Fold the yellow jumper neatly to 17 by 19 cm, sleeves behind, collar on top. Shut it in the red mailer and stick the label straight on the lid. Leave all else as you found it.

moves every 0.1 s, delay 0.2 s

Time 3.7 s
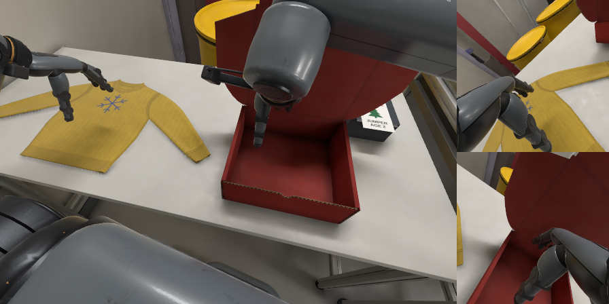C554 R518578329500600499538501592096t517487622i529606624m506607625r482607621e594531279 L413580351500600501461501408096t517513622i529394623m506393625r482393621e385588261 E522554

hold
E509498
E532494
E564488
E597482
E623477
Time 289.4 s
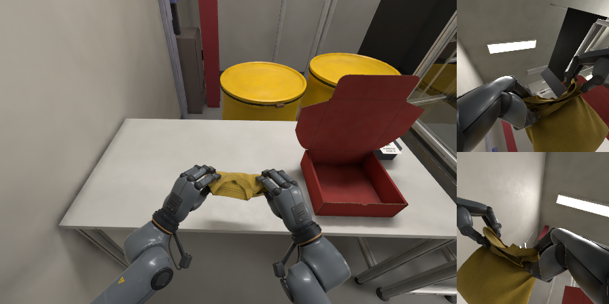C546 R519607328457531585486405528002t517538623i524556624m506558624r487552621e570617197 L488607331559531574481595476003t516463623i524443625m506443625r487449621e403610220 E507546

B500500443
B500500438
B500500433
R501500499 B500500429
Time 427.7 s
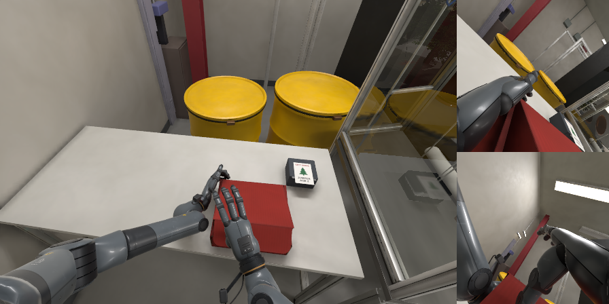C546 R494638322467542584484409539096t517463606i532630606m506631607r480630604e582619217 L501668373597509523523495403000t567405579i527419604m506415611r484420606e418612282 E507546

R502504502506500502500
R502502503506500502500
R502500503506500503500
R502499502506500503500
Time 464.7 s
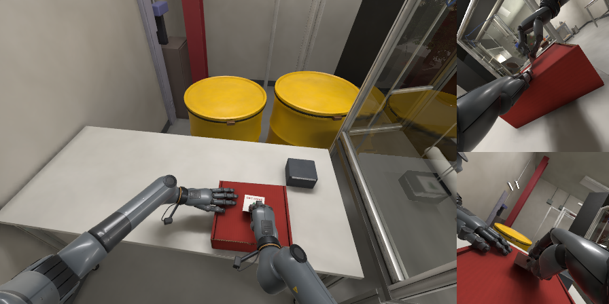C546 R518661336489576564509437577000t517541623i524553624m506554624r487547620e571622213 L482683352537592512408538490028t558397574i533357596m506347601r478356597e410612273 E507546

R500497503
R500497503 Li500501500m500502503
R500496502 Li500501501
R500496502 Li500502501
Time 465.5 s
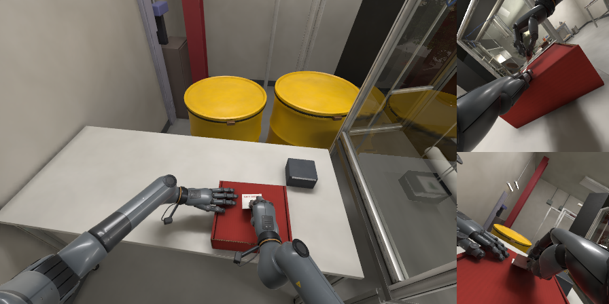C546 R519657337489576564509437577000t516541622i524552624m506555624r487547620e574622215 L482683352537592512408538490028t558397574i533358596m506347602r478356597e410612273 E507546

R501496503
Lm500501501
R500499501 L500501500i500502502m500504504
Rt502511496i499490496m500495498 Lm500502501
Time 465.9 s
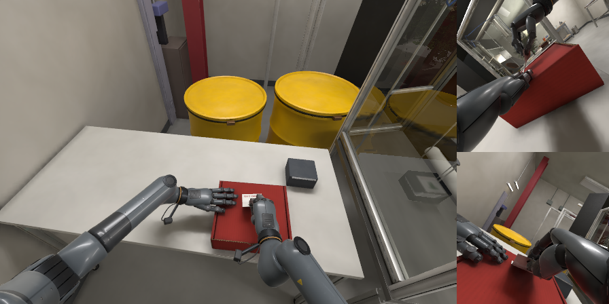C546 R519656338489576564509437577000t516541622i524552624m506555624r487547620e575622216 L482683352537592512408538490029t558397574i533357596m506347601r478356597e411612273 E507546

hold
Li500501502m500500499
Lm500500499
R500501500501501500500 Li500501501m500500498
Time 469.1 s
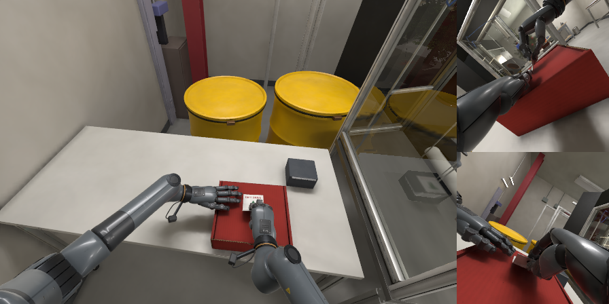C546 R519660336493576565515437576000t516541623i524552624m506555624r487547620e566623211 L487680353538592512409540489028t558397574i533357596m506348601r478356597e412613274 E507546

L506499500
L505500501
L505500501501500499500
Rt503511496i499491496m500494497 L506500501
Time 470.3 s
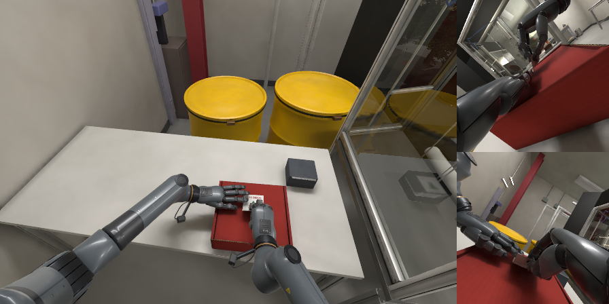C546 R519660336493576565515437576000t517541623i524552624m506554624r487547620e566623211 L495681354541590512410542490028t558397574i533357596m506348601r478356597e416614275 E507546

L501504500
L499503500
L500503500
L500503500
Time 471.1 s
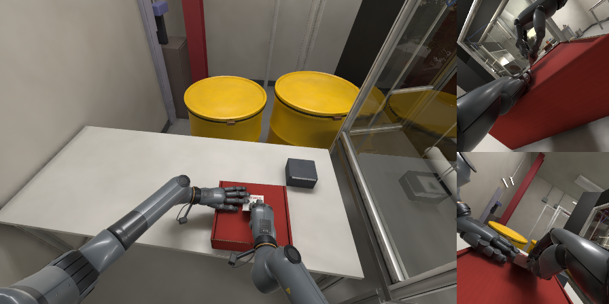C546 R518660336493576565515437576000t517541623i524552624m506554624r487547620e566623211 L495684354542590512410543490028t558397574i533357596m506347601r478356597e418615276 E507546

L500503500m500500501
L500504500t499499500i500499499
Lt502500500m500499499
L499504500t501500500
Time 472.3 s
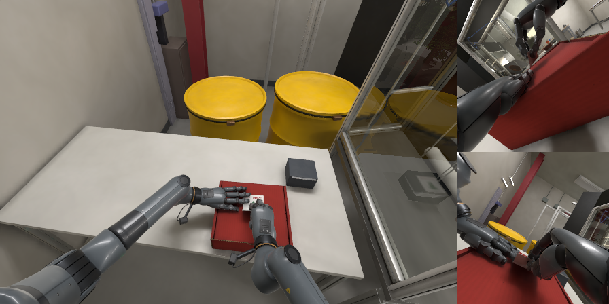C546 R519660336493576565515437576000t517541623i524552624m506554624r487547620e566623211 L495684354542590512410543490029t559397574i534355595m506347602r478356597e419615276 E507546

L497497500501500505500m500499498
L497496500501500506500t500499500i500501501m500499497
L497496500501500506500t499499500i500501500m500499497
L498496501501500506500t501500500m500499496
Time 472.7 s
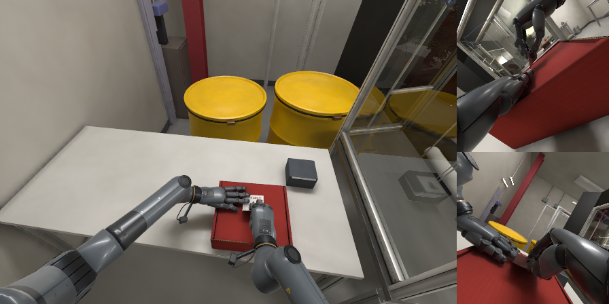C546 R518660336493576565515437576000t517541623i524552624m506554624r487547620e566623211 L494682354537592514408538490029t558397574i534356595m506348603r478356597e416614276 E507546

L498496501501500507500t500500499i500501501
L498496501501500506500t501500500m500497494
L499497500501500504500t500500499m500499497
L500500500t499500500m500500502
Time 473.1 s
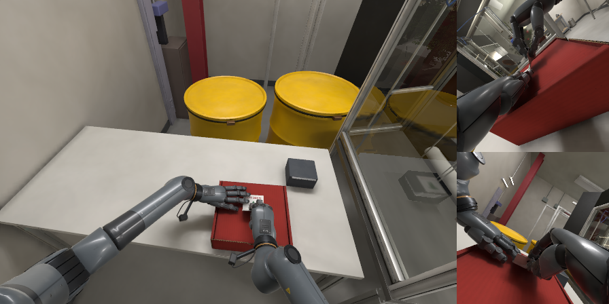C546 R519660336493576565515437576000t517541623i524552624m506554624r487547620e566623211 L493681354529595515405530491029t559397574i533357596m506347599r478356597e414613276 E507546

Lm500501502
L500502500m500501503
L500502500m500501502
L500503500m500501502
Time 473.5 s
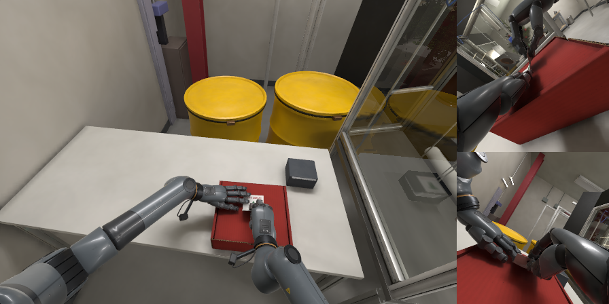C546 R519660336493576565515437576000t517541623i524552624m506554624r487547620e566623211 L493681354527595515405529491029t558397574i533356595m506346600r478356597e414612276 E507546

Li500502502
L500503500i500503503
L500504500m500502502
hold
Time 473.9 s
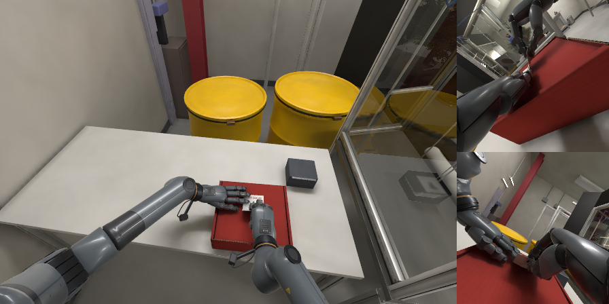C546 R519660336493576565515437576000t517541623i524552624m506554624r487547620e566623211 L493681355528595516405530491030t558397574i533356595m506346600r478356597e414613276 E507546

L500504500m500503503
L500505500
Li500503504m500503504
L499505500
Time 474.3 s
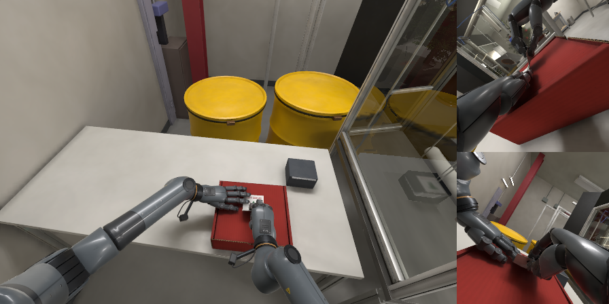C546 R519660336493576565515437576000t517541623i524552624m506554624r487547620e566623211 L493681355529594516405530491030t558397574i534356594m506346599r478356597e414613276 E507546

L499506500i499504505m500504505
L500506500i499505506
L500500500500500500500i499506507
L500500500500500501500m500505506
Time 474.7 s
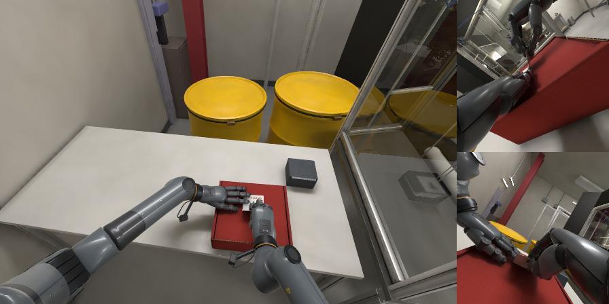C546 R519660336493576565515437576000t517541623i524552624m506554624r487547620e566623211 L493682355529594516405531491030t558397574i534355594m506345599r478356597e415613276 E507546

Li499505506m500504505
hold
Lm500503503
Lm500504504
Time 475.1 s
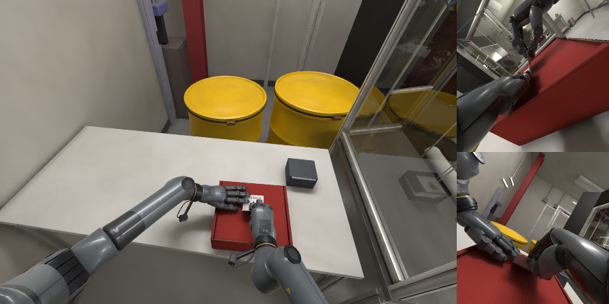C546 R519660336493576565515437576000t517541623i524552624m506554624r487547620e566623211 L493681355530594516406532491028t558397574i533358597m506348602r478356597e414613276 E507546

Rt502510497i500492497 L499504500499500503500i500503503
Rt501505499i500497499m500497499 Lm500503502
Rt500499500i500501500m500501500 L499504500499500503500m500502502
Rr500501500
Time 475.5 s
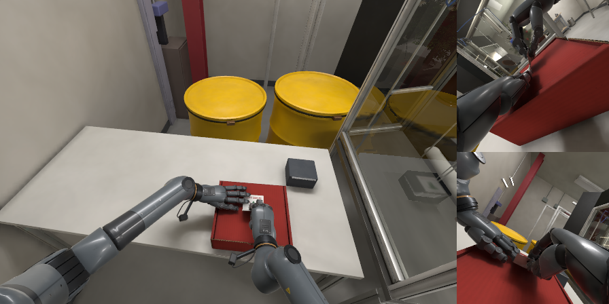C546 R518660336493576565515437576000t517541623i524553624m506554624r487547620e566623211 L493681355530594516405531491028t558397574i533358597m506348602r478356597e414613276 E507546

Rt500498500i500502500m500502500r500502500 Lm500503503
Rt500498500i500502500m500503500r500503500 Lm500503503
Rt500496500i500504500m500504500r500505500
Rt500488500i501510500m500509500r499513501
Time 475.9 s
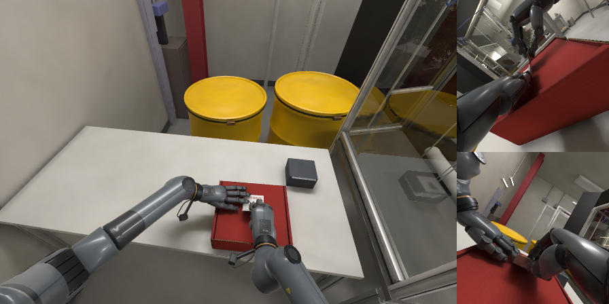C546 R519660336493576565515437576000t517539623i524555624m506556624r487549620e566623211 L493681355529594515405531491028t558397574i533357596m506348601r478356597e414613276 E507546

Rt500486500r499511500
Rt500487500i501507500r499509500
Rt500491500r499507501 Lm500503504
hold
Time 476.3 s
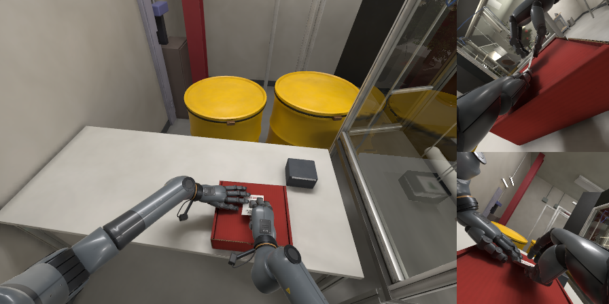C546 R519660336493576565515437576021t517526623i525564624m506565624r486561620e566623211 L493681355529594515405531491028t558397574i533357596m506347601r478356597e414613276 E507546

hold
Rt500499500 Lm500503503
R500499499t500500501
R500497497t500502500
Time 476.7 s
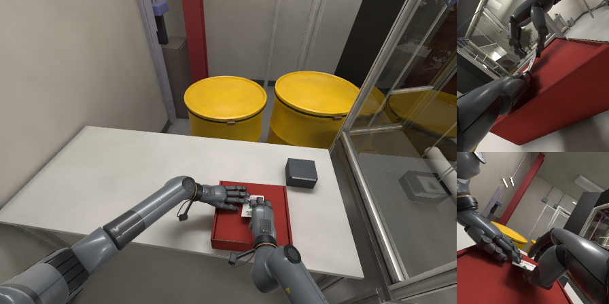C546 R519660336493576565515436576026t517522623i525565624m506565624r486565621e566623211 L493681355529594515405531491028t558397574i533357596m506347602r478356597e414613276 E507546

R500496496t500502500
R501494494t500503500
R501492493
R501491493499500500500t500503500
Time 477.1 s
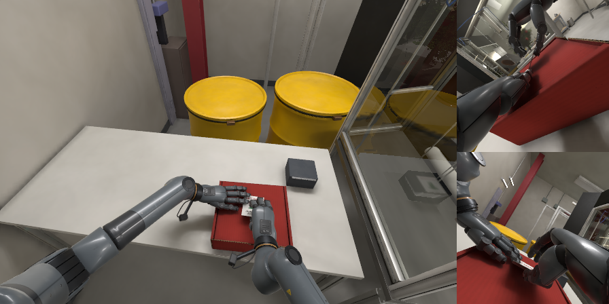C546 R519659335493576565515437576024t517525623i525565624m506565624r486565621e567622209 L493681355529594515405531492028t558397574i533357596m506347601r478356597e414613276 E507546

R501490493497499499500t500499500i500503500m500503500r500503500 Li499504504
R501489492493498498500t500497500i500505500m500505500r500505500
R501490491490497496500
R501492490488496495500
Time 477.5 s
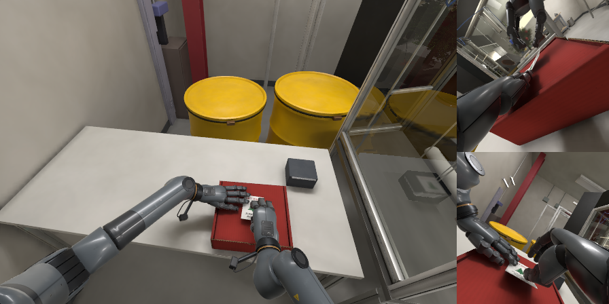C546 R519654331493579561513440579026t517525623i525567624m506568624r486568621e572621209 L493681355529594515405531491028t558397574i533357596m506347601r478356597e414613276 E507546

R500496491486496495500 Lm500502503
R499500492485495496500
R499503494485495496500e513498518
R500504495487496496500e512498519 Lm500502502
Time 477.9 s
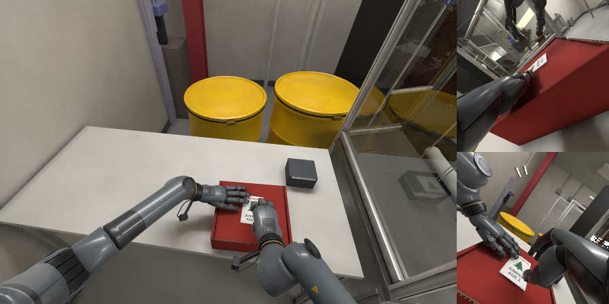C546 R519653326496590544504456590030t517523623i526570624m506570624r485570621e582619216 L493681355529594515405531491028t558397574i533357596m506347602r478356597e414613276 E507546

R501503497492498497500 Li499504505m500501501
hold
Lm500502503
hold
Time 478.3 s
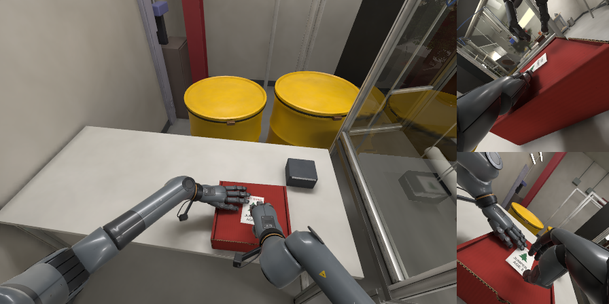C546 R519654324499595532499468595030t517523623i526570624m506570624r485570621e585618221 L493681355529594515405531491029t558397574i533357596m506347601r478356597e414613276 E507546

Lm500503503
Lm500505505
hold
R500501501 Lm500502501
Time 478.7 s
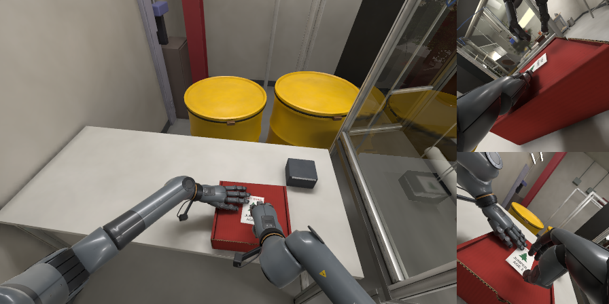C546 R519654324499595532499468595030t517523623i526570624m506570624r485570621e585618221 L493681355529594515405531491028t558397574i533357597m506347602r478356597e414613276 E507546

Lm500502501
hold
Lm500503503
Li499504504
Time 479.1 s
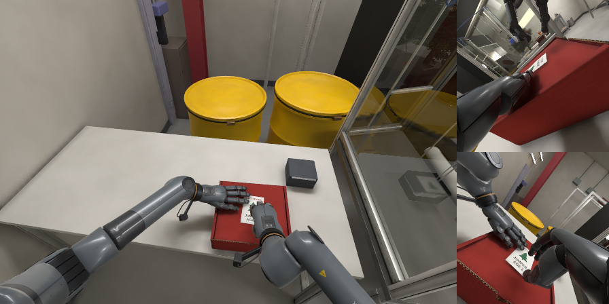C546 R519654324499595532499468595030t517523623i526570624m506570624r485570621e585618221 L493681355529594515405531491028t558397574i533357597m506348601r478356597e414613276 E507546

hold
Rt501500500i500502501
Rt520510500i501515501m500508502r500502500
Rt544529490i504538496m500533504r499514502
Rt551548474i506558482m500556496r496542497 Lm500503504
Rt532560459i506553476m500564482r494560485
Rt498557459m500549476r494556476
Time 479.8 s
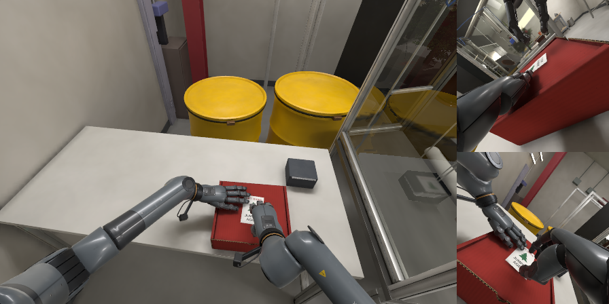C546 R519654324499595532499468595037t548538621i528595624m506590629r485578623e585618221 L493681355529594515405531491028t558397574i533357596m506348601r478356597e414613276 E507546

Rt484537473m500523485r496534478 Lm500502503
Rt486517488i501508492m500510491
Rt493505497m500506494r499505494 Lm500501502
R500502500
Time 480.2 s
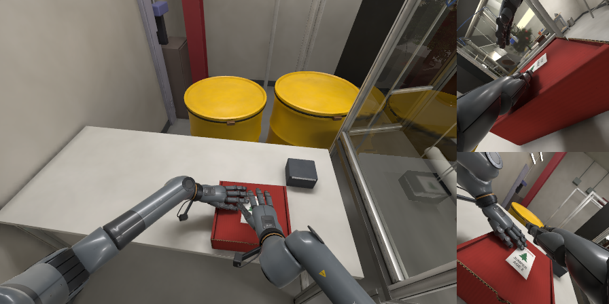C546 R519654324498595532499468595025t561601576i533638602m506647608r479641601e585618221 L493681355529594515405531491028t558397574i533357596m506347602r478356597e414613276 E507546

R500504496499500499500e497501494 Lm500502502
R501508491499501499500 Lm500505505
R501513486499502500500 Lm500504504
R501517481499502500500 Lm500502502
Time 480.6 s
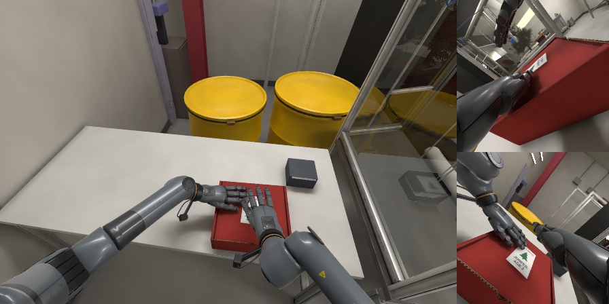C546 R519655323499595532499468595028t558603574i533643597m506652602r478644597e584618218 L493681355529594515405531491029t558397574i533357596m506347601r478356597e414613276 E507546

R501520477499502500500
R502522475499503499500
R501524474499503499500 Lm500502502
R501523475499503500500e492495476
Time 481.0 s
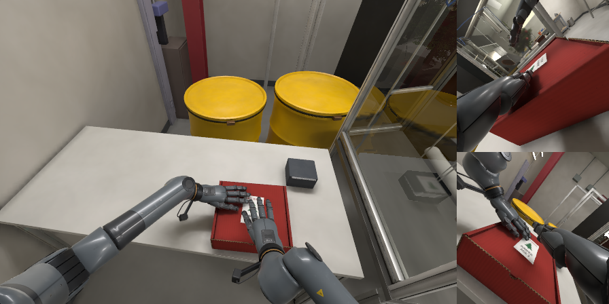C546 R520663314500595530502470595028t558603574i533643597m506652602r478644597e583617210 L493681355529594515405531491028t558397574i533357596m506347601r478356597e414613276 E507546

R501521478499502500500e493494479
R501518482e495495485
R501514491e497498493
R501510498499500500500
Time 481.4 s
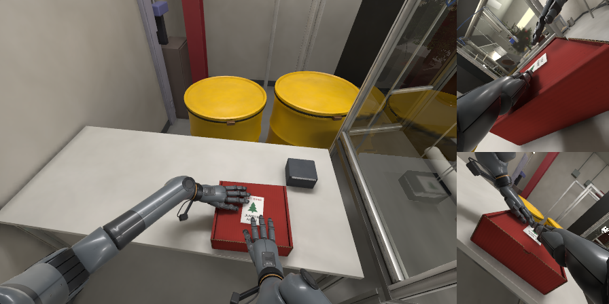C546 R520672304502596529505471595028t558603574i533643597m506653602r478644597e580615201 L493681355529594515405531491028t558397574i533357596m506347601r478356597e414613277 E507546

R500506501
R500504501
hold
hold
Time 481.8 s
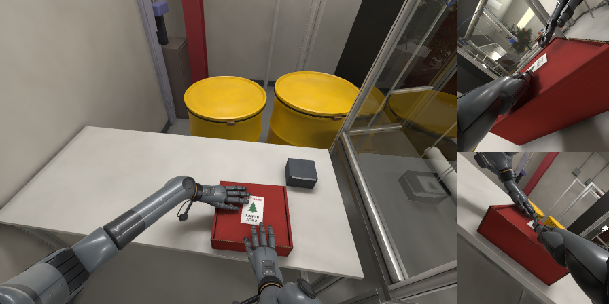C546 R521676302502596529505471596028t558603574i533643597m506653602r478644597e580615201 L493681355529594515405531491028t558397574i533357596m506347601r478356597e414613276 E507546

hold
R500502501
R500504501
R500506500501500500500
R500506500
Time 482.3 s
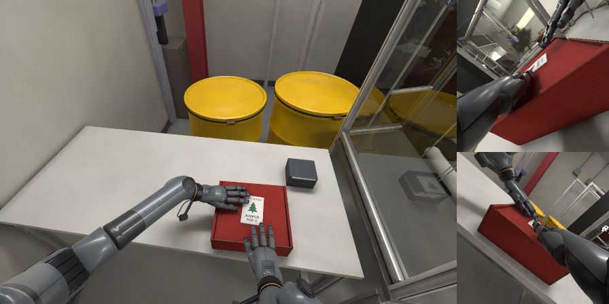C546 R521677302502596529505471596028t558603574i533643597m506653602r478644597e580615201 L493681355529594515405531491028t558397574i533357596m506347601r478356597e414613276 E507546

R500505500 Lm500502503
R500504501
R500504501
Li499504505m500501501
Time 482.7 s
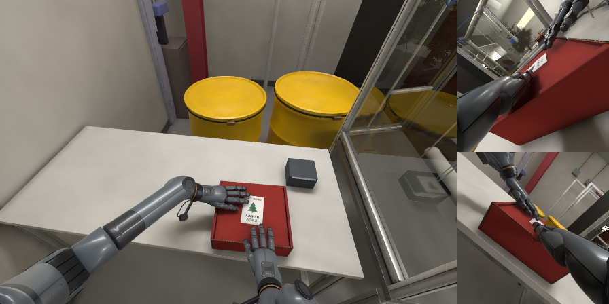C546 R521679302502596530505470595028t558603574i533643597m506653602r478644597e579615201 L493681355529594515405531491029t558397574i533357596m506347601r478356597e414613276 E507546

R500502500
R500502500
Lm500502502
R500501501 Li499504504
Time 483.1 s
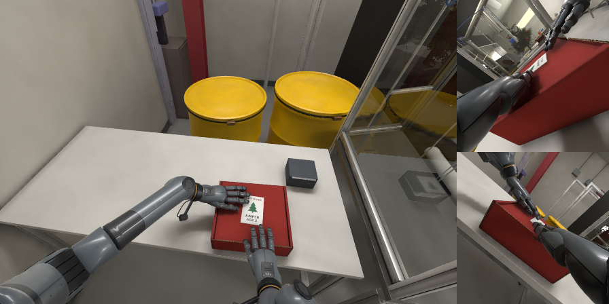C546 R521680302502596530505470595028t558603574i533643597m506653602r478644597e579615201 L493681355529594515405531491029t558397574i533357596m506347601r478356597e414613276 E507546

hold
Lm500503503
Li499504505
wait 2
R500501501
R500503501
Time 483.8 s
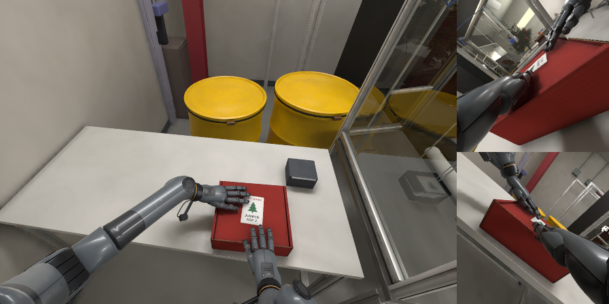C546 R521680302502596530505470595028t558603574i533643597m506653602r478644597e579615201 L493681355529594515405531491028t558397574i533357597m506347601r478356597e414613276 E507546

R501503501499500500500
R501503502
hold
R500501502 Li499504504
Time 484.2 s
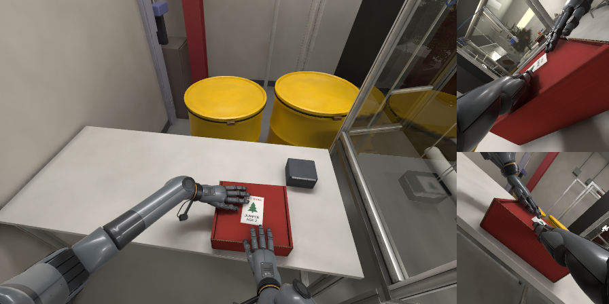C546 R521681302502596529505471596028t558603574i533643597m506653601r478644597e579616202 L493681355529594515405531491028t558397574i533357597m506347601r478356597e414613276 E507546

R500501503
R500501503
R501501503
R501501503
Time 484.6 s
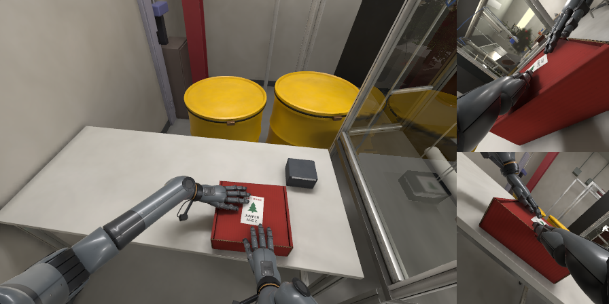C546 R521681303502596529505471595028t558603574i533643597m506653601r478644597e579616202 L493681355529594515405531491028t558397574i533357596m506347601r478356597e414613276 E507546

Li499503504
R500500502
R500500502 Lm500502503
hold
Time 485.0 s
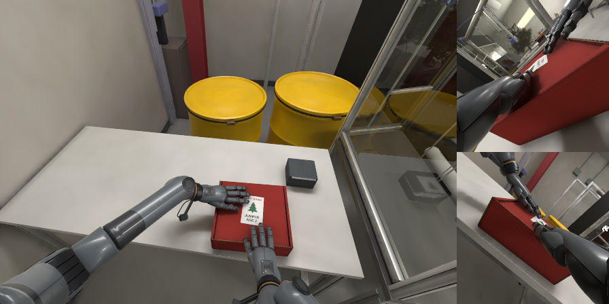C546 R521681304502596529505471595028t558603574i533643597m506654601r478644597e579616203 L493681355529594515405531491028t558397574i533357596m506347601r478356597e414613277 E507546

Li499504504
Rm500498501 Lm500502502
hold
L499503500i499504503
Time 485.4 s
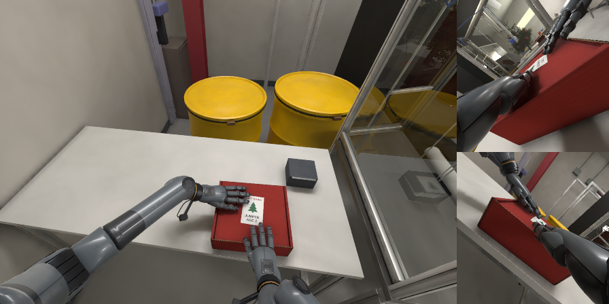C546 R521681304502596529505471595028t558603574i533643597m506653601r478644597e579616203 L493681355529594515405531491028t558397574i533357596m506347602r478356597e414613276 E507546

Rm500499501 L499502500
R500501500500501501500m500501500
L499501500i499502503
R501501501500500500500m500499501 Li500502502
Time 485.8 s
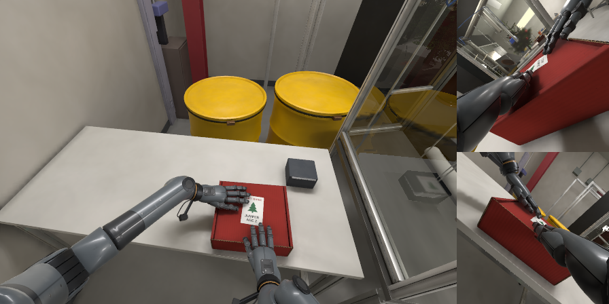C546 R521681304502596529506471595028t558603574i533643597m506653600r478644597e579616203 L493681355529594515405531491028t558397574i533358596m506347601r478356597e414613276 E507546

Rm500497503 Li500502503
R501500501m500497503 Li499503504
R502500501m500497504 Li499502503
Li499503504
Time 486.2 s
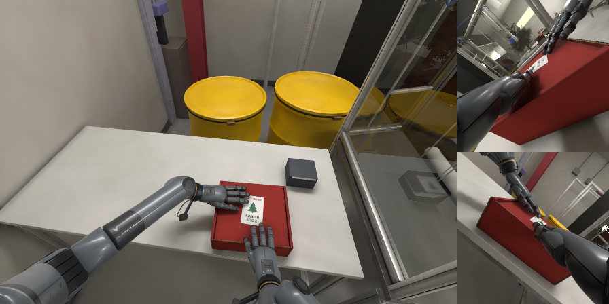C546 R521681304502596530506470595028t558603574i533643597m506653601r478644597e579616203 L493681355528595515405530491028t558397574i533358596m506347602r478356597e414613276 E507546

R502501502
R502501502
R502501502
Li499503503
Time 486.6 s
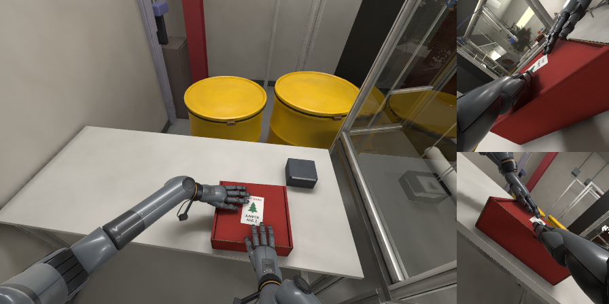C546 R522681305502595530506470595028t558603574i533643597m506653602r478644597e579616203 L493680355529595515405530491028t558397574i533358597m506347602r478356597e414613276 E507546

R501501501m500498502 Li499502502
hold
hold
R500498501
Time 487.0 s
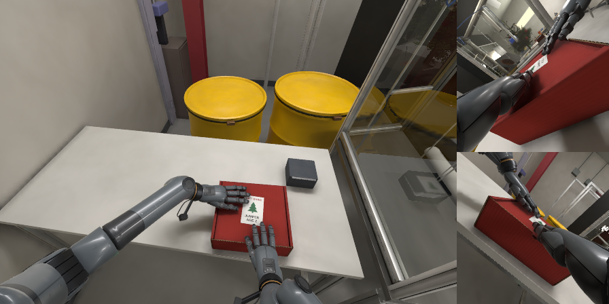C546 R522681305502595530506470595028t558603574i533643597m506653602r478644597e580616203 L493681355529595515405530491028t558397574i533358597m506347602r478356597e414613276 E507546

R500496501
R499495504m500499502
R497495507m500501499
R494496513 Lm500501501
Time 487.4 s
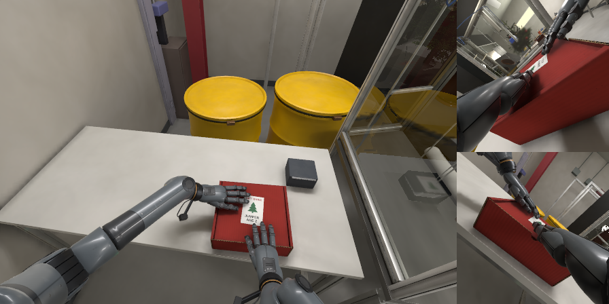C546 R522680305502596529506471595027t558603574i533643597m506651603r478644597e580616204 L493681355529595515405530491028t558397574i533358597m506347602r478356597e414613276 E507546

R492498517501500500500m500501498e491508511
R491500520e489509513
R491501520501500500500
R492501518
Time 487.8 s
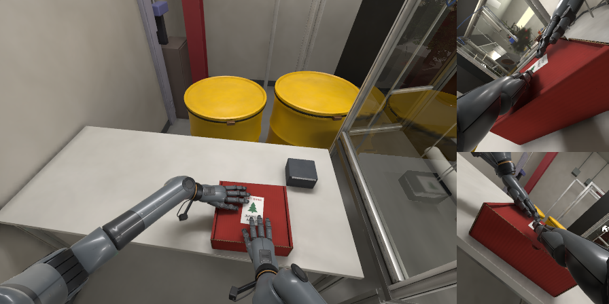C546 R519679312502595530506470595028t558603574i533643597m506652602r478644597e577619209 L493680355529595515405530491028t558397574i533358597m506347601r478356597e414613276 E507546

R493501515501500500500
R495501510
R497501506
Li500502502
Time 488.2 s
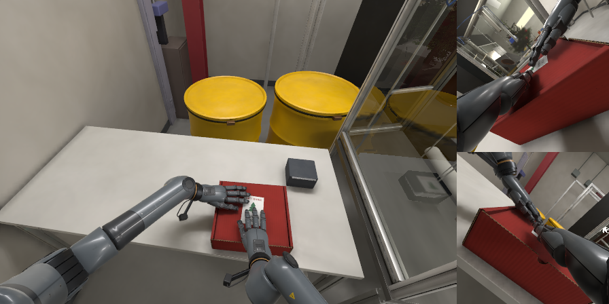C546 R516679318502595531506469595028t558603574i533643597m506653601r478644597e574621214 L493680355529595515405530491028t558397574i533357597m506347601r478356597e414613276 E507546

R500500501
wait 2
R500500501
R501501503501500500500 L500503500m499501501
R501502505
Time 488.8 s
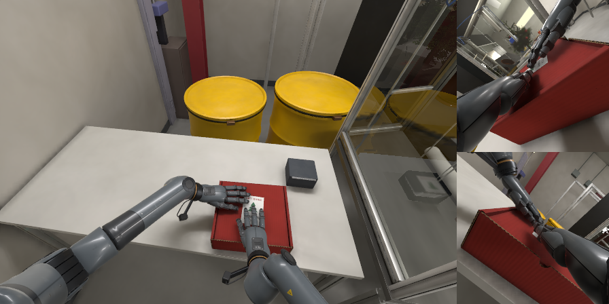C546 R516680319502595531506469595028t558603574i533643597m506653601r478644597e574622215 L493680355528595515405530491028t558397574i533357596m506347601r478356597e414613276 E507546

R501502506 L500503500
R500502505
R500503502 L500504500
R500503500
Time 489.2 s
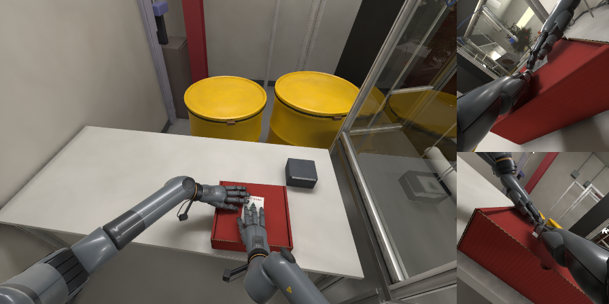C546 R516680321502595532506468594028t558603574i533643597m506653601r478644597e574622217 L493681355529595515405530491029t558397574i533357596m506347601r478356597e414613276 E507546

R500503500
R500503500 Lm499502503
R500503501m500499501 Li499503504
R500503500
